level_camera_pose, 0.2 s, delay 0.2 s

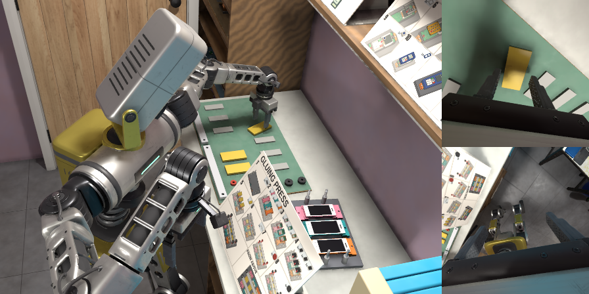R -30 792 606, 0 100 0, -48 0 -88, 110. L 220 1156 1483, 0 100 0, 61 0 -79, 54. Base. Camera 1211, 3 66 75, 100 -5 0
R493698401500600500452500412110 L555789621500600500561500421054 B500500500

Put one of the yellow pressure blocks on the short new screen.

L555795621
